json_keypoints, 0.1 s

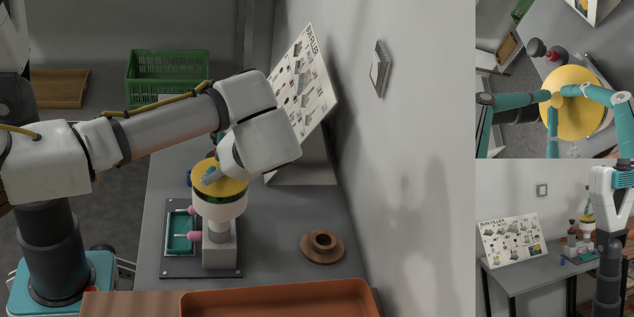R 452 -278 234, -17 68 -71, 18 -69 -70, 18, tips 0 -12 197, 16 6 199, -16 5 198. Camera 397 -1047 897, 9 76 -64, 100 -9 3
{"arm": {"points": [472.7, -359.4, 318.8, 448.4, -264.5, 246.9, 455.3, -290.5, 220.3], "thumb": [0.0, -12.1, 197.0], "index": [16.4, 5.7, 198.9], "middle": [-15.5, 5.5, 198.4]}}

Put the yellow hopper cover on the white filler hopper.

{"arm": {"points": [470.0, -360.5, 309.7, 448.2, -270.5, 232.4, 452.8, -286.5, 216.0], "index": [5.9, 3.7, 195.8], "middle": [-5.4, 3.6, 195.6]}}
